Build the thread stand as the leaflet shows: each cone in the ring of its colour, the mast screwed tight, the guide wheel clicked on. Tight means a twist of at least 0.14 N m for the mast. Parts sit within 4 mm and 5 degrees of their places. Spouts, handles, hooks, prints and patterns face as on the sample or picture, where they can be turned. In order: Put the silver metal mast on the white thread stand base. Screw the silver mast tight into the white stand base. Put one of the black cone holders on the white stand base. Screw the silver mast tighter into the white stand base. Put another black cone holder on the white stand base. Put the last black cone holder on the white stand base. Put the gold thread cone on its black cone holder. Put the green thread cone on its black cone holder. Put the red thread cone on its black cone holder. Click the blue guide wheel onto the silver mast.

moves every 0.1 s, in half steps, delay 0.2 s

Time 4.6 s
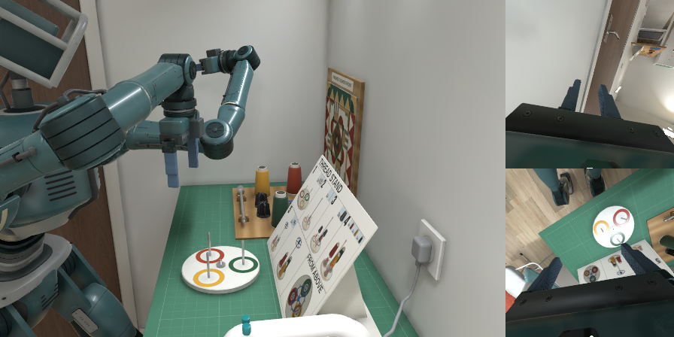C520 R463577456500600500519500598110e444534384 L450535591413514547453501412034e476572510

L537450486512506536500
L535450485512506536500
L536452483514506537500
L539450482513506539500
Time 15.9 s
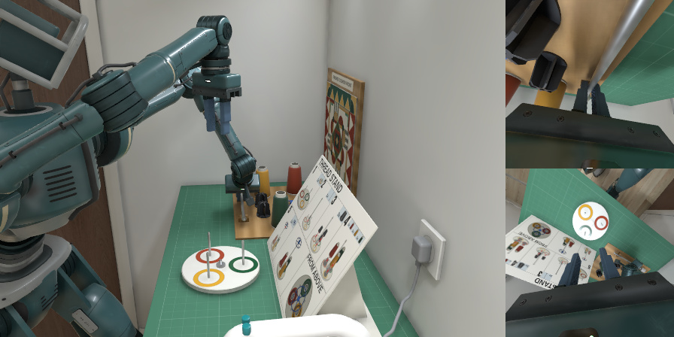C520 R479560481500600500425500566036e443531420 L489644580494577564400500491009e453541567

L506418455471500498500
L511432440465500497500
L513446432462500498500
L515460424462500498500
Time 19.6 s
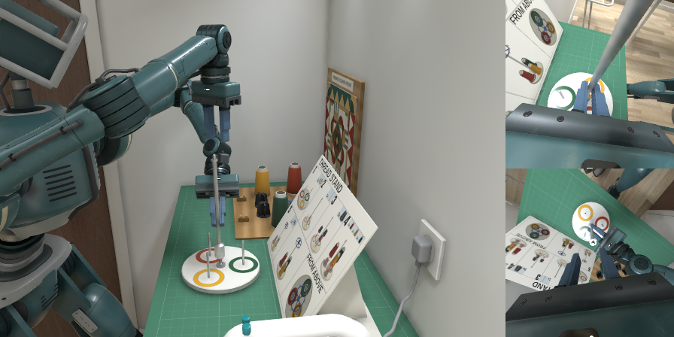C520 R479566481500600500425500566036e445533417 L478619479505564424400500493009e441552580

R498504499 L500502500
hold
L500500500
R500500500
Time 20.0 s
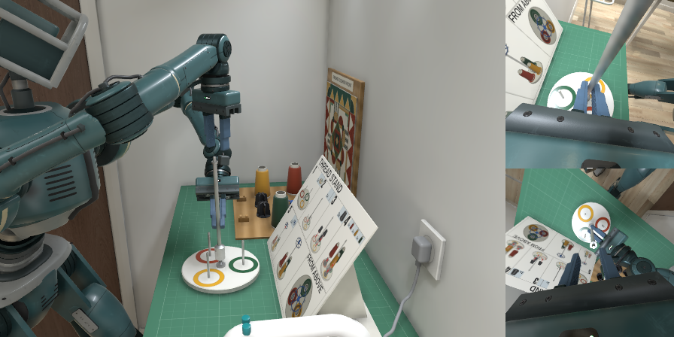C520 R479569480500600500425500566036e446534415 L478620479505564424400500493009e442552580

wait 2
L500502500
L502506501
L502508501
L500508500
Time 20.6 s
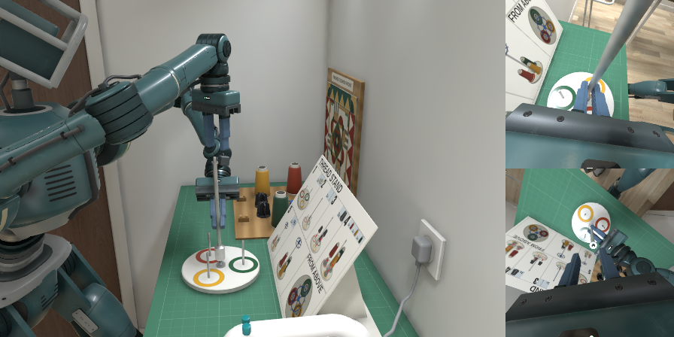C520 R479569480500600500425500566036e446534415 L479620479505564424400500493009e442552580

L498508499
L500508500
L500506500
L500504500
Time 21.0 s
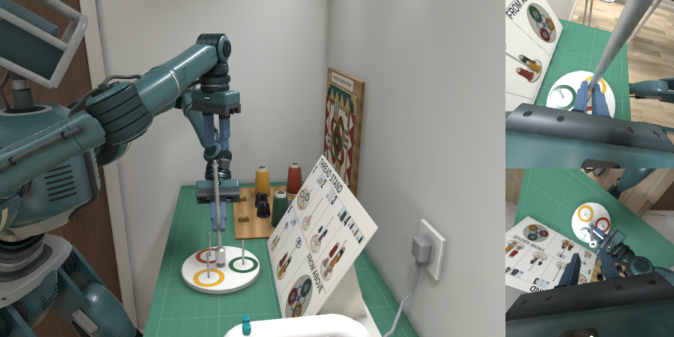C520 R479569480500600500425500566036e446534415 L479622479505564424400500493009e443553579

L500498500
L497498501
hold
hold
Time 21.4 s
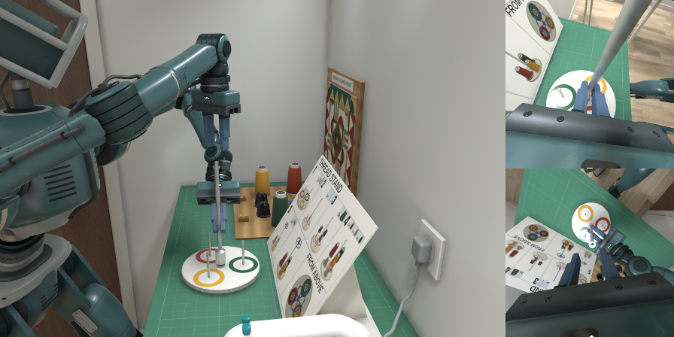C520 R479569480500600500425500566036e446534415 L479623479505565424400499493009e443553579

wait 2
R497510501
R495522502
R494538503
R493548505
R494552503
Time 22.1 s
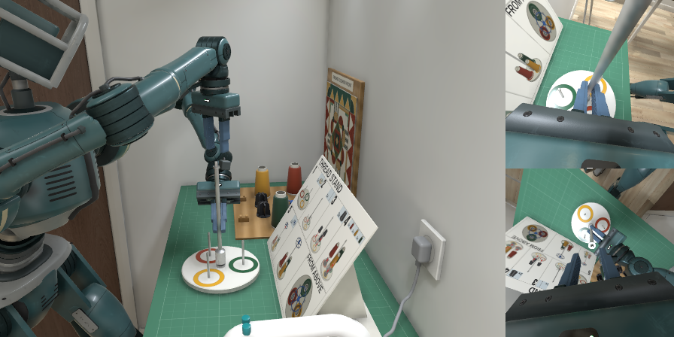C520 R478571480500600500424500566036e447535415 L479623479505564424400499493009e443553579

R497548501
R500538500
R500526500
R498512499
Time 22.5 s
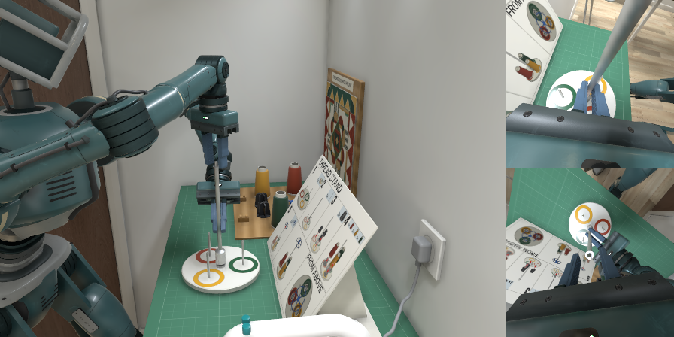C520 R477581481500600500425500566036e449540413 L479623479505564424400499493009e443553579

hold
hold
R499500502500500500473 L497500501499502497521
hold
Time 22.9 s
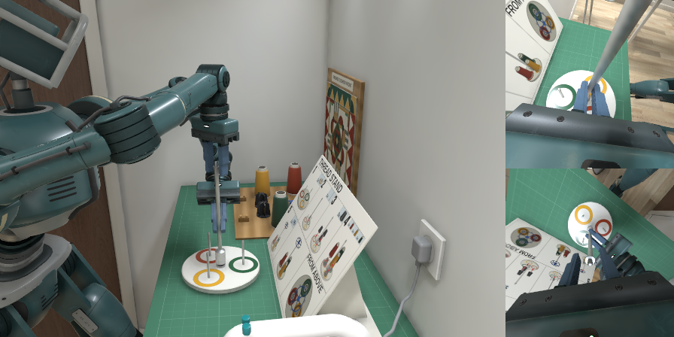C520 R477585481500600500425500566036e450542412 L479623479505564424400499493009e443553579

L498500499500500500500
hold
L500500500
hold
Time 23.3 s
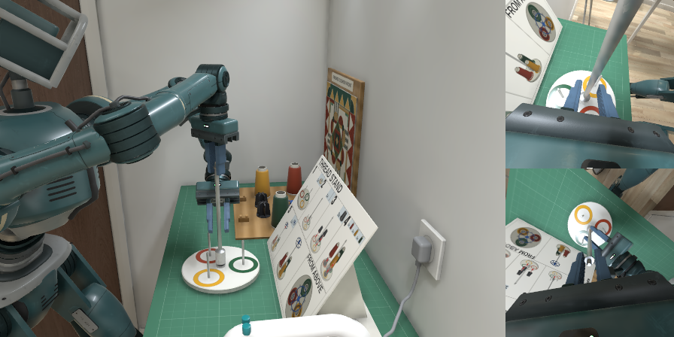C520 R477585481500600500425500566016e450542412 L478623479505564424400500494030e443553579

hold
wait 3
L502500501
hold
hold
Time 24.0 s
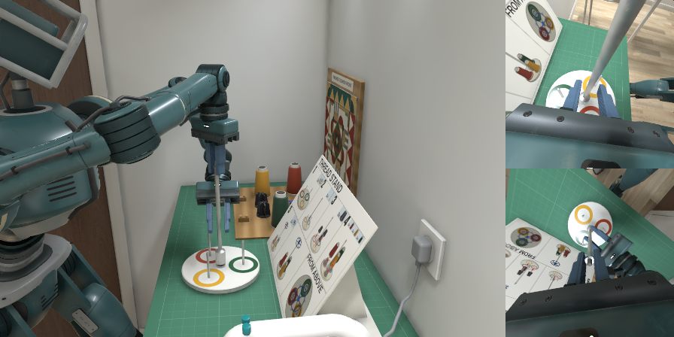C520 R477585481500600500425500566015e450542412 L479623479505564424400500494030e443553579

hold
R500500500500546500500 L500492509
R500500500500592500500 L499482522e476490515
R500500500500614500500 L501468541500494500500
R500500500500616500500 L504458556501486503500
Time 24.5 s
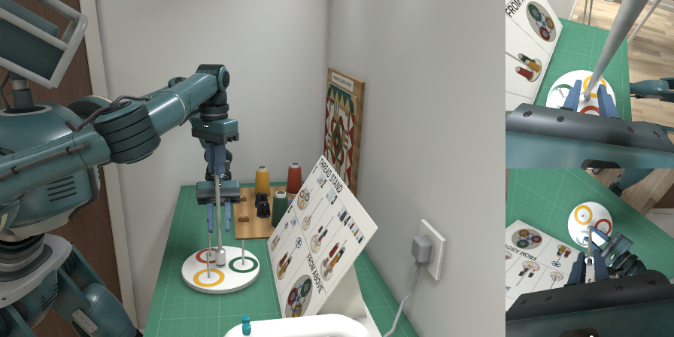C520 R477585481500600500432500574015e450542412 L479622480505564424400500494030e442553580

R500500500501616498500 L507462558502476505500
R500500500501616498500 L510470553501468507500
R500500500500616500500e490478502 L515478544501464507500
R500500500500616500500 L515484540501462507526
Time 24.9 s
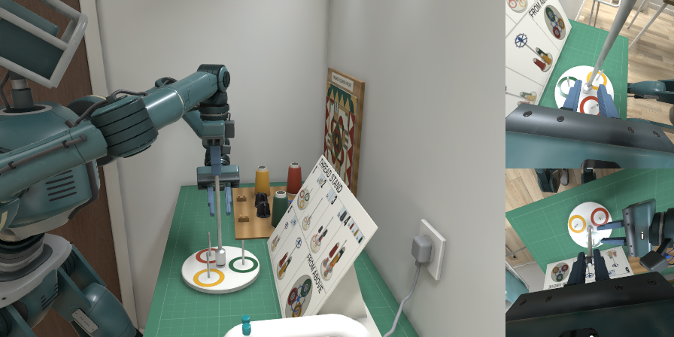C520 R477585481500600500508500600015e449539412 L479615490511565425401498484030e429555587

R500500500500616500500 L518486539502460508500
R500500500498616499500 L517488541502460508500
R500500500498616499500 L519490542502460508500
R500500500499616497500 L519490542502460508500
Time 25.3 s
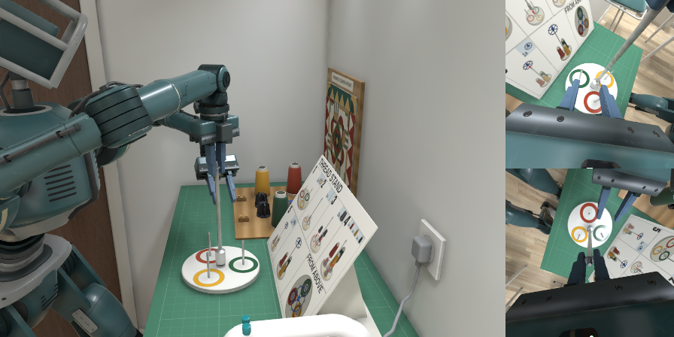C520 R477585481500600500579500561015e447535412 L482611499527566430409493458042e416573592

R500500500501616498500 L519492542502460508500
R500500500501616498500 L516492542501460507500
R500500500501618498500e486474506 L516492542501460507500
R500500500500618500500 L516494542501460507500
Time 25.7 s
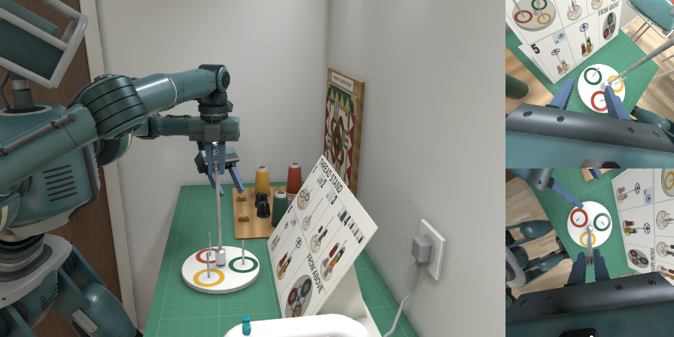C520 R477585481500600500599500484015e445531413 L486609508541569441425489435056e410583592

R500500500498616499500 L516496542500460509500
R500500500498614499500 L516496542500460509500
R500498500498616499500 L517496545502460508500
R500498500501616498500e479472514 L515498544502462508500
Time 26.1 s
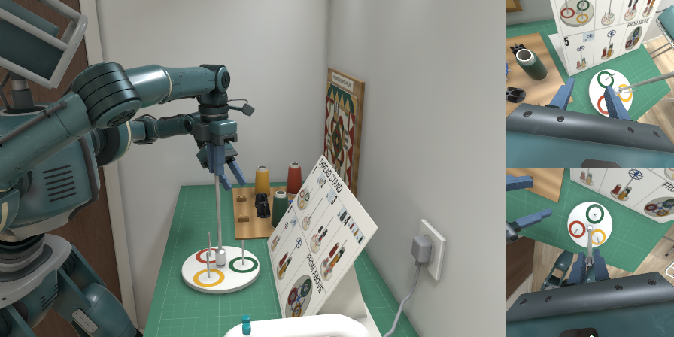C520 R477585481500600500555500416015e442527414 L489608517552572455447486416056e407587591

R500498500501618498500 L515498544502462508500
R500498500500616500500 L513500543501460507500
R500498500500616500500 L513502543501460507500
R500498500500614500500 L512504545501460507500
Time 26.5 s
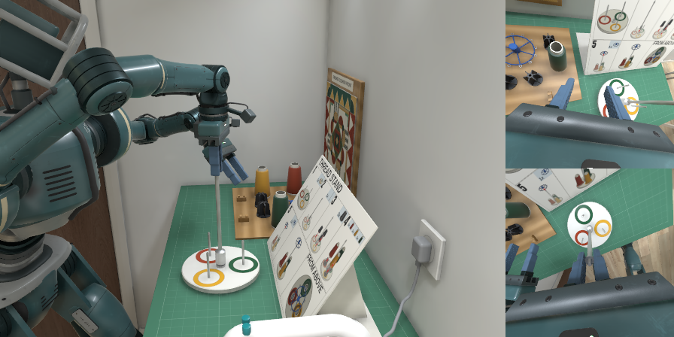C520 R477585481500600500475500403015e439522417 L492607526558576471474484405056e408586591

R500498500498596499500 L512504545502462508500
R500498500500572500510 L512506545502462508500e517468502
R500498500500546500509 L513508543502462508500e515464506
R498498499500528500500 L510510544501460507500
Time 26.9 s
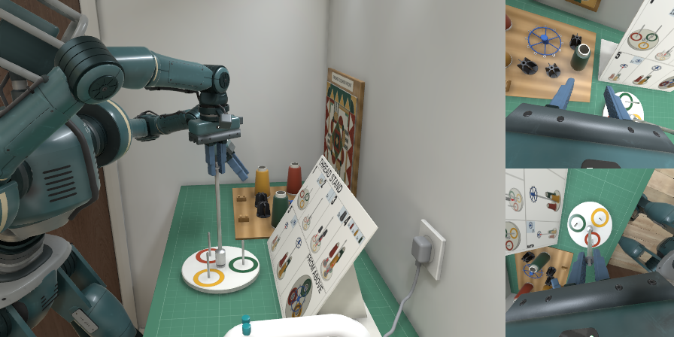C520 R477585481500600500414500449015e435518420 L495608535559580489503484401056e410583592

L509512543500460509500
R500500500500504500500 L511512542502460510500
L512512541502462508500
L511514540502462508500
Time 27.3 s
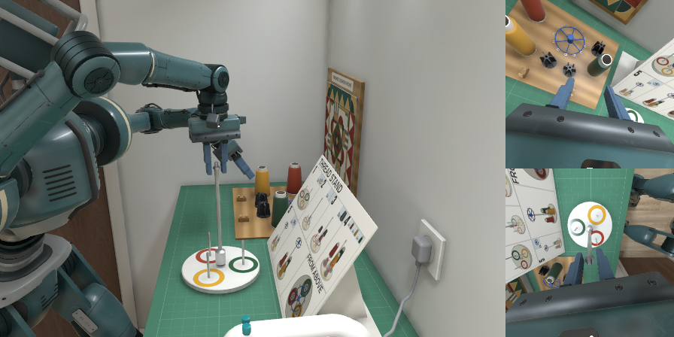C520 R477585481500600500404500470024e433516421 L497610544555583506531486406056e413577592

L508518540501460507500
L509518539501460507500
L507520538501462507500
L508522536502462508500
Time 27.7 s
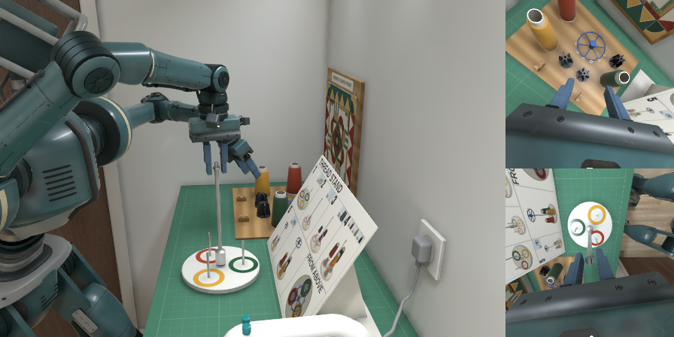C520 R477585481500600500404500471024e433516421 L499613553546586522557490418056e419567592

L508526536502462510500
L510528537502462508500e537462481
L511536540501464507500
L512544541501468507500
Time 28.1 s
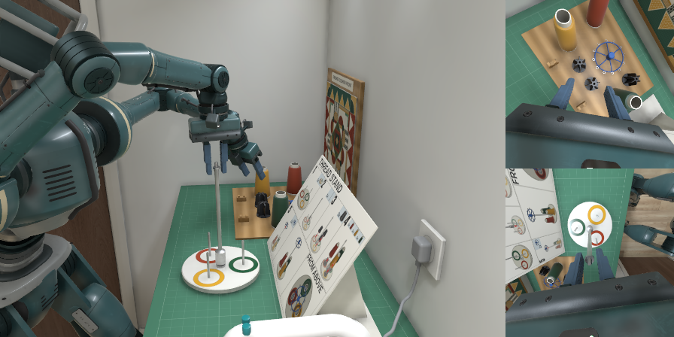C520 R477585481500600500404500471024e433516421 L501617561533588534578495438056e426556589

R500500500 L510540532500480504500
L507532522
L503520511500498500500
L502510505
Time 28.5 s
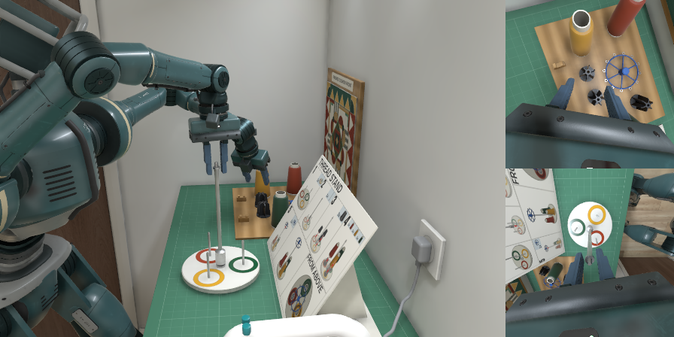C520 R477585481500600500404500471024e433516421 L503625568520589541590499456056e433552585

hold
hold
hold
R500500500500454500500 L499500502501504498500
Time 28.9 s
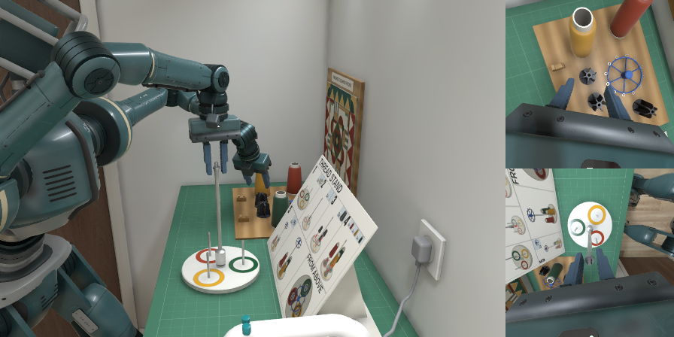C520 R477585481500600500404500471024e433516421 L504628570520589541590499457056e433552585

R500500500500408500500 L496498503501510498500
R501502498499384502500 L493498505502520496500
R500502500497384501500 L491496509503528495500
R500500500498384499500 L488496510505534496500
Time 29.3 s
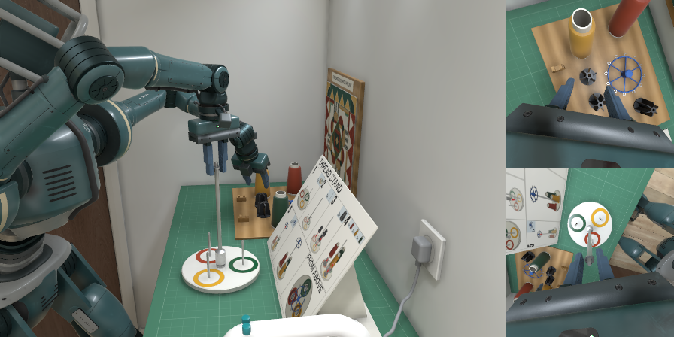C520 R477585481500600500424500435024e435518419 L503628570523589540588499453056e432553586

R500500500500384500500 L487494507506538494500
R500500500502386501500 L488494505506538494500
R500500500500386500500 L489496503504538493500e433596507
R500500500500384500500 L491496504506538494500e434584501
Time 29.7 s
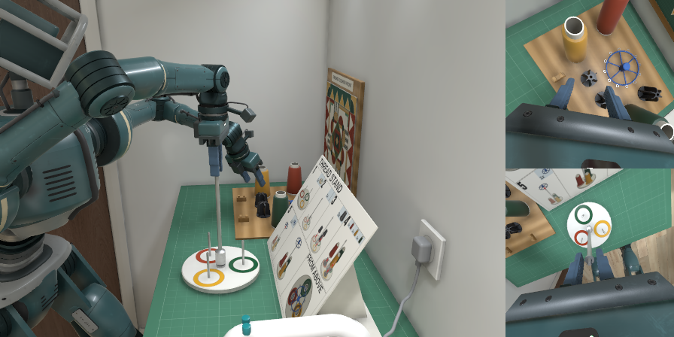C520 R477585481500600500497500400024e440523416 L501627572536586535573497432056e420566591

R500500500500384500500 L488498505506540494500e438572494
R500502500500384500500 L490500506506538494500
R500500500500382500500 L489504508506538494500
R500500500499384502500 L493506505506538494500
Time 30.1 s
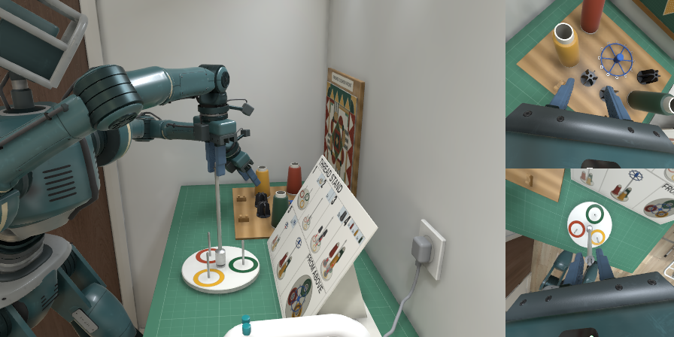C520 R477585481500600500572500430024e443528413 L499627573549583526551497414056e406584592

R500500500499384502500 L494510503506540494500
R500502500500384500500 L496512503506538494500
R500502500500386500500e506512497 L499512502505532496500
R500500500500386500500 L502510501504524497500
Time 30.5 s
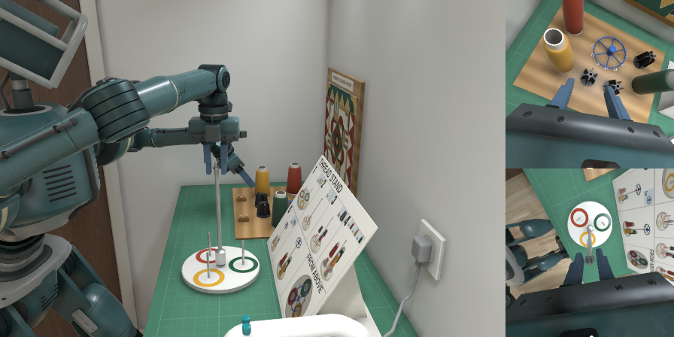C520 R477585481500600500600500507024e446533412 L497628574558580514526498403056e395593590

R500500500500384500500 L502508501502514496500
R500500500500382500500 L502506501501506498500
R500500500499384502500 L503504499500502500500
R500500500499384502500
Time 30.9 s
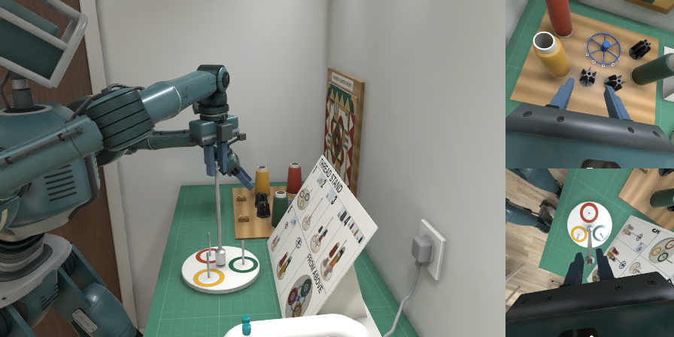C520 R477585481500600500563500578024e448536412 L497630575562578507511500401056e391594588

R500502500500384500500 L502502501
R500500500500386500500
R500500500500390500500
R500500500500406500500
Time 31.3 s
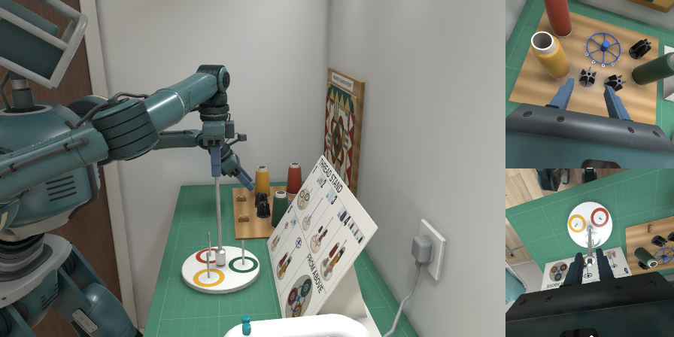C520 R477585481500600500485500599024e449540412 L497631575562579506511500401056e391594589

R500500500500428500484
R500500500498452499500
R499500502498472499500
R500500500500486500500
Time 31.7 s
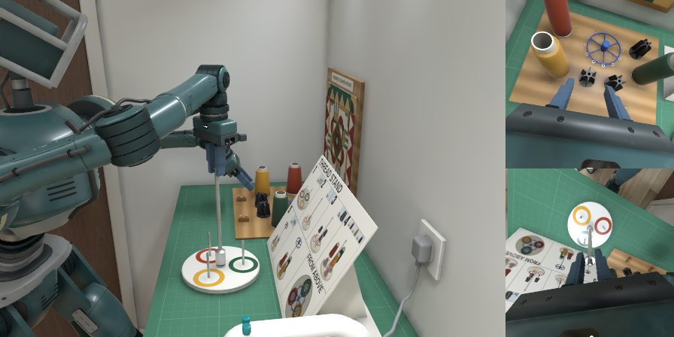C520 R477585481500600500431500572016e450543411 L497631575562578506511500401056e391594589

hold
hold
R500500500500548500500 L501498498500496500500
R500500500500594500500e495484502 L503496495500490500500
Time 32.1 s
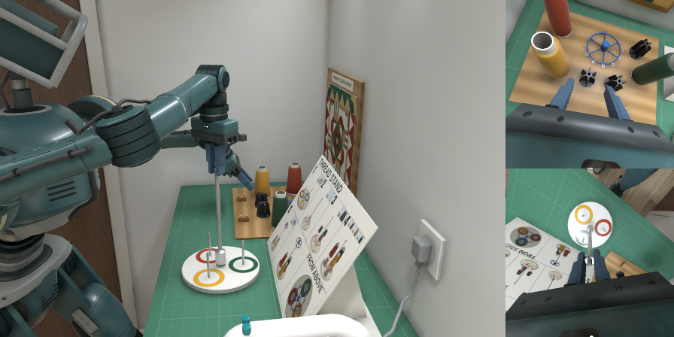C520 R477585481500600500424500565015e450543412 L497631575562578506511500401056e391594589

R500500500500616500500 L506496492500480500500
R500500500500614500500 L508494489500472500500e530488507
R500500500500614500500 L508492489498464499500e538480509
R500500500501616498500 L507490488498460499500
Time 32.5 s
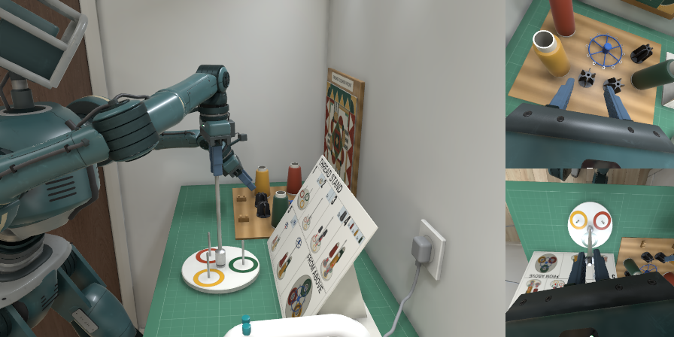C520 R477585481500600500477500597015e449541412 L498630574561579512520500402056e393594589

R500500500501616498500 L507492488500460500500
R500500500500616500500 L506494489500462500500
R500500500500618500500 L504494488498460499500
R500500500500614500500 L505496487497462501500e570412508
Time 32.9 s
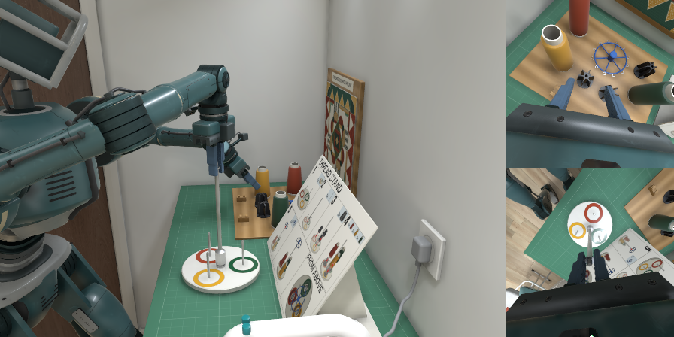C520 R477585481500600500556500583015e448538412 L500628571555579529547500412056e402589591

R500500500501606498500e490476502 L506498489499464502500
R500500500499602497500 L503500495500464500500e587342485
R500500500498602499500 L502500496500464500500
R500500500500608500500 L505506491497462501500
